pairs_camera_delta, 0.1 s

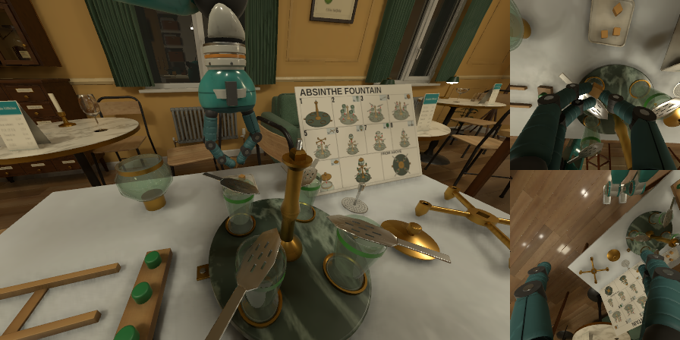R 343 -147 -65, 0 87 50, -91 -21 37, 126, tips 0 -75 146, 12 74 147, -12 74 147. L -42 -23 327, 0 87 50, 96 -14 24, 7, tips 0 15 145, 12 -12 147, -12 -5 145. Base. Head 25 30. Camera 300, 0 -87 -50

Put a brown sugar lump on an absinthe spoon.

R: position x=+0 y=+0 z=+0 | L: position x=+6 y=+3 z=-27 rotation rx=+0.0 ry=+13.9 rz=+8.0 grip=-7 thumb thumb_x=+0 thumb_y=-4 thumb_z=-2 index index_x=+0 index_y=+6 index_z=-2 middle middle_x=+0 middle_y=-1 middle_z=+0 | base forward=+0 left=+0 turn_left=+0.0
